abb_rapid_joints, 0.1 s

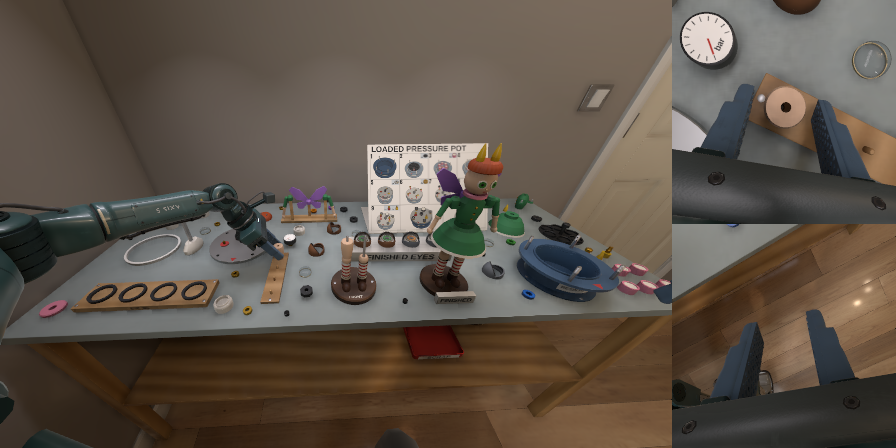R joints 120 82 -101 108 -88 90 25, 435 -421 940, 31 1 -95, 1 -100 -1, 35. L joints 89 58 -100 80 -67 56 -45, 567 296 790, 27 -44 -86, -86 -51 -1, 46. Torso joints 251. Base. Camera 116 20 1200, 82 19 -54, 22 -97 0
T_ROB_R: MoveAbsJ [119.8,82.3,-101.5,107.8,-87.9,89.5,25.1], vmax, fine, tool0;
T_ROB_R: g_MoveTo 35.2;
T_ROB_L: MoveAbsJ [89.3,57.9,-99.6,80.5,-67.3,56.2,-45.4], vmax, fine, tool0;
T_ROB_L: g_MoveTo 46.4;
Set_torso [251.1];
Set_base [0.0,0.0,0.0];

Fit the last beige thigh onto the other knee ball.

T_ROB_L: g_MoveTo 6.4;
